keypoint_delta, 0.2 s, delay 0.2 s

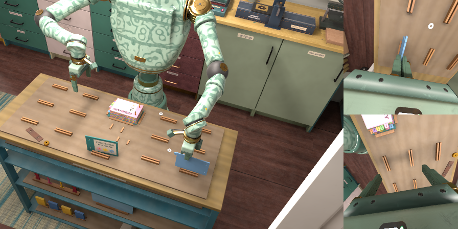R -331 978 1123, 0 100 0, -31 0 -95, 110. L 166 1039 770, 0 100 0, 31 0 95, 3. Base. Camera 1166, 7 72 69, 100 -10 0

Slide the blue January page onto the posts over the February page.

R510499503498506489498493489 L480424510495498512500500520 B500500500
